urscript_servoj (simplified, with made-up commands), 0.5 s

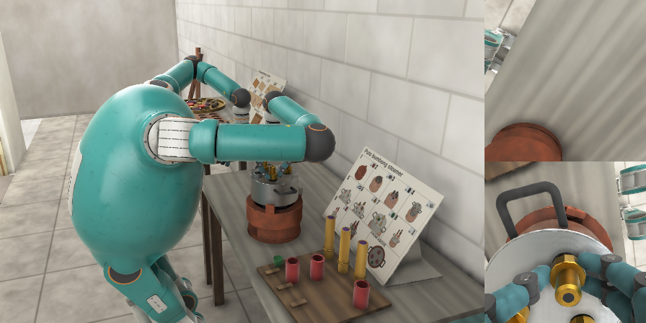R joints 96 43 -65 116 90 -96 -75, 380 -33 234, -1 1 -100, -98 19 1, 22, tips 0 -20 145, 12 19 146, -12 20 146. L joints 97 84 -84 133 -91 76 101, 362 245 190, 0 2 -100, 87 50 1, 126, tips 0 95 132, 12 -93 134, -12 -93 134. Torso joints 443. Base. Camera -85 -1190 769, 28 89 -37, 95 -30 -2
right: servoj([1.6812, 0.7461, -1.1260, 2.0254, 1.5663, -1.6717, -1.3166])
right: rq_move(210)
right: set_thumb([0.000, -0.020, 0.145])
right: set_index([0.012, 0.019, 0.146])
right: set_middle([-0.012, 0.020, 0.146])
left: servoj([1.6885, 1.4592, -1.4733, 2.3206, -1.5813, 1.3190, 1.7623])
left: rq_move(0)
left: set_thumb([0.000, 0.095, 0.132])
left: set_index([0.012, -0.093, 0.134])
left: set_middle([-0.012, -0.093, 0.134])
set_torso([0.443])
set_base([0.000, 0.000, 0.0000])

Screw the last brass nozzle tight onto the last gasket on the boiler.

right: servoj([1.6685, 0.7411, -1.1192, 2.0327, 1.5550, -1.6809, -0.4981])
right: rq_move(241)
right: set_thumb([0.000, 0.000, 0.137])
right: set_index([0.012, 0.006, 0.141])
right: set_middle([-0.012, 0.003, 0.140])
left: servoj([1.6900, 1.4605, -1.4722, 2.3207, -1.5800, 1.3199, 1.7614])
left: set_thumb([0.000, 0.095, 0.131])
left: set_index([0.012, -0.094, 0.134])
left: set_middle([-0.012, -0.094, 0.134])
